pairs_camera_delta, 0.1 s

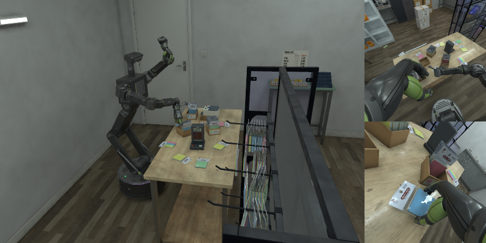R -17 33 2567, 5 92 39, 21 37 -91, 77, tips 15 2 125, 23 95 127, 6 93 125, -10 43 56, -22 41 51. L -150 -555 2602, -26 97 2, -92 -25 31, 35, tips 15 -22 124, 23 -72 125, 6 -72 125, -10 -40 66, -21 -39 60. Base. Camera 1091, -4 -91 -40

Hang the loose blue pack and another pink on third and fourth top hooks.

R: position x=-2 y=-38 z=-16 rotation rx=-0.2 ry=+0.0 rz=+0.0 grip=-15 thumb thumb_x=-1 thumb_y=+20 thumb_z=-1 index index_x=+1 index_y=-2 index_z=+0 middle middle_x=+0 middle_y=-15 middle_z=-2 ring ring_x=+0 ring_y=+0 ring_z=+0 little little_x=+1 little_y=-1 little_z=+1 | L: position x=+0 y=+0 z=+1 rotation rx=+0.0 ry=+0.0 rz=-0.1 grip=-1 thumb thumb_x=+0 thumb_y=+0 thumb_z=+0 index index_x=+0 index_y=+0 index_z=+0 middle middle_x=+0 middle_y=+0 middle_z=+0 ring ring_x=+0 ring_y=+0 ring_z=+0 little little_x=+0 little_y=+0 little_z=-1 | base forward=+0 left=+0 turn_left=+0.0
